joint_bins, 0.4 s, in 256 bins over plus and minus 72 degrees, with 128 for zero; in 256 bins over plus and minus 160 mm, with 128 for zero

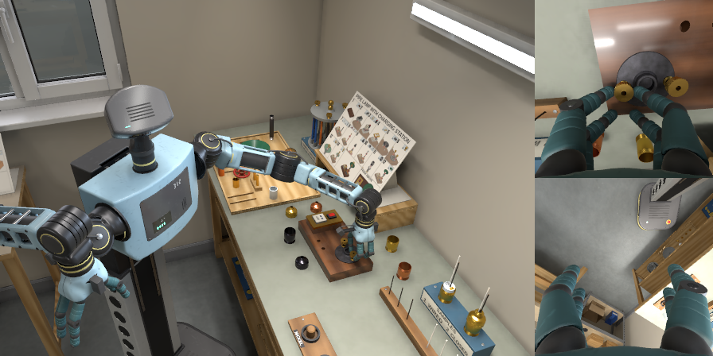R joints 37 135 -9 116 -42 102 102, 271 -389 425, 0 0 -100, 0 100 0, 112, tips 19 -66 131, 19 66 131, -19 66 131, -19 -66 131. L joints 62 42 -56 58 -115 90 143, 576 380 74, 0 0 -100, -69 72 0, 22, tips 19 19 132, 19 -19 132, -19 -17 131, -19 16 131. Torso joints 766. Base. Camera 854 -699 1175, -41 69 -59, 86 51 0

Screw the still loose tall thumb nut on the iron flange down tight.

128 128 128 128 128 128 128 255 128 128 128 128 128 128 128 128 128 128 128 128 132 127 121 128 132 126 49 10 128 116 123 128 146 120 128 144 121 128 111 120 128 128 128 128
